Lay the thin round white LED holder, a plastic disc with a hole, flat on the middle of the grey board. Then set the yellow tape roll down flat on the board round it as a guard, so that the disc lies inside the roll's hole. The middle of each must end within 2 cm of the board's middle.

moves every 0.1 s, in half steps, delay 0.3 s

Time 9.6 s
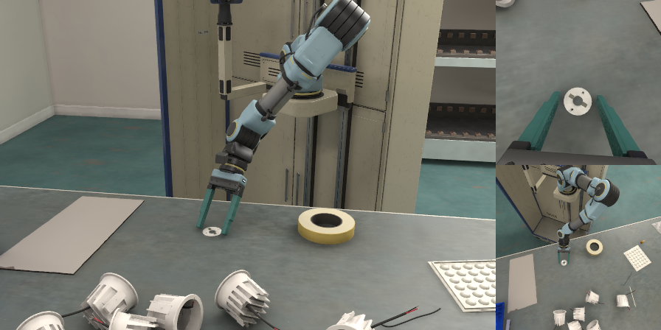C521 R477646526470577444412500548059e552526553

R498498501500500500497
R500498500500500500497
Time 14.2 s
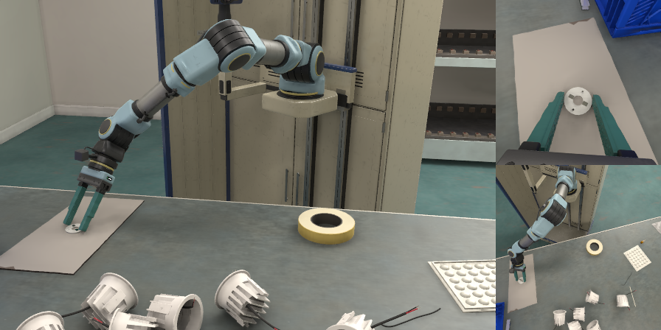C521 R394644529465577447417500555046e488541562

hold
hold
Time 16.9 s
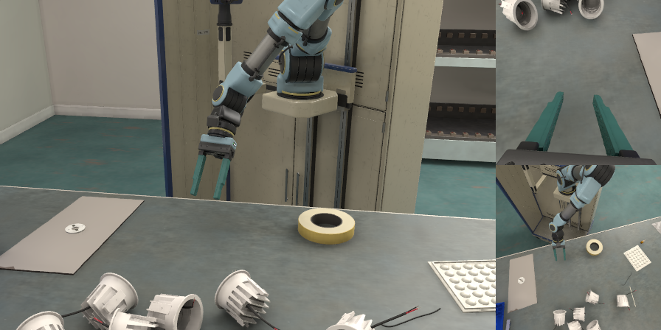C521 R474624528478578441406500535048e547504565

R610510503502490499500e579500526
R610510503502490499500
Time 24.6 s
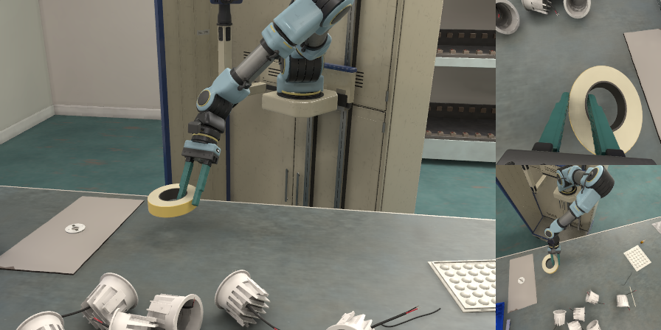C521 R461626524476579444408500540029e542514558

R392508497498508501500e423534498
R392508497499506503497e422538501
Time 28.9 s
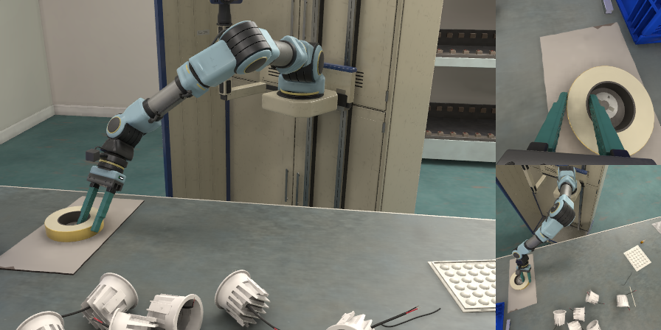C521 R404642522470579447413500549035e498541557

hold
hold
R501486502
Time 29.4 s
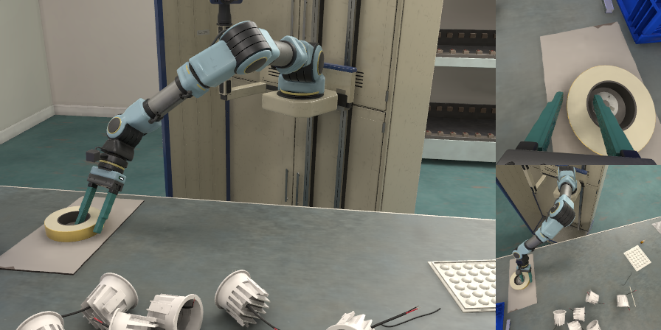C521 R404642522470579447413500549049e498541557

R510424517497500502500e519446510
R513410523492500502500e526436513
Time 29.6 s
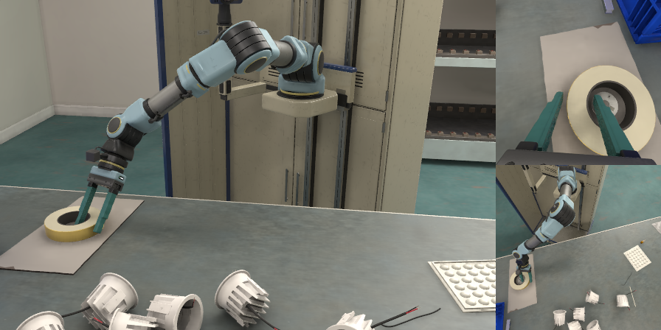C521 R404642522470579447413500549049e498540557

R516410528490500506500e525434516
R513424527491500505500e521444516
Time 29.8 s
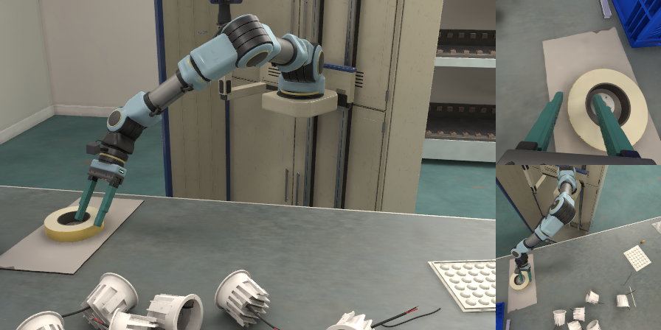C521 R404636523469579446413500549054e499536558

R511446519495500503500
R506468510
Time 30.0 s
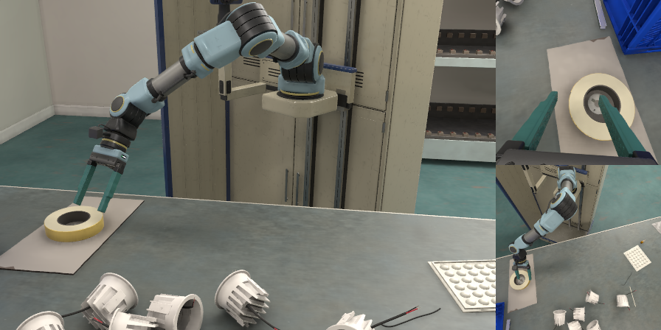C521 R406627526469577444413500549072e502529559

R503488505
hold
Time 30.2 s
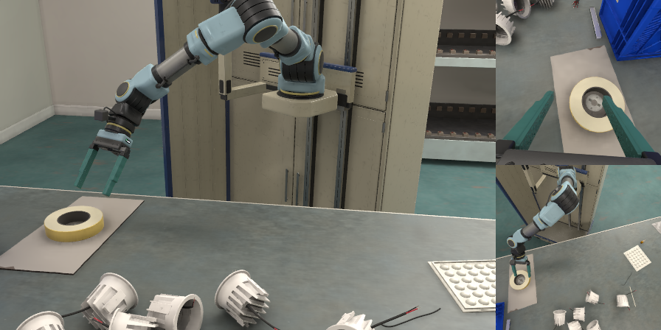C521 R407618529467574442413500549080e504522561

hold
hold
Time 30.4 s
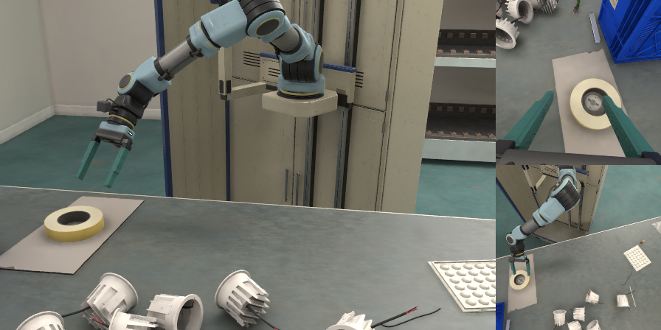C521 R408615530466573441413500549080e505520562

hold
hold
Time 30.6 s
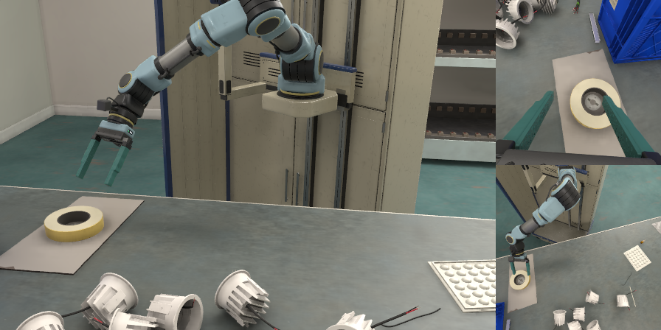C521 R408614530466573441413500549080e506519562

hold
hold
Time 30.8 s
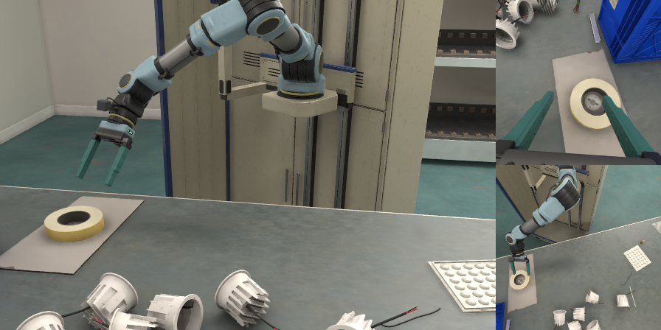C521 R408615530466573441413500549080e505519562

hold
hold
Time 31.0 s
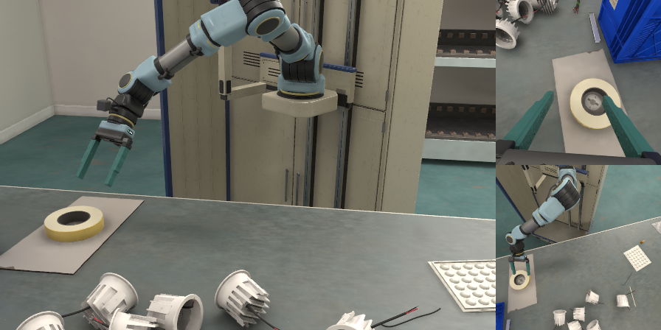C521 R408615530466573441413500549080e505519562

hold
hold
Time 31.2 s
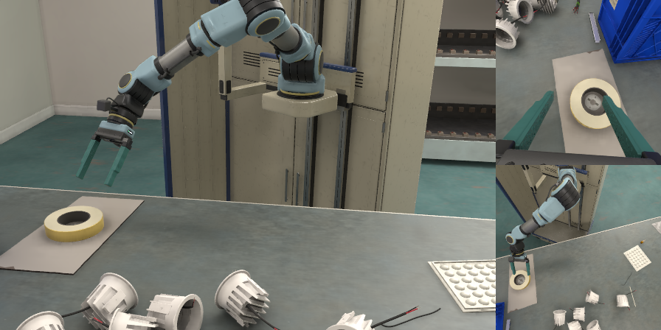C521 R408615530466573441413500549080e505519562

done
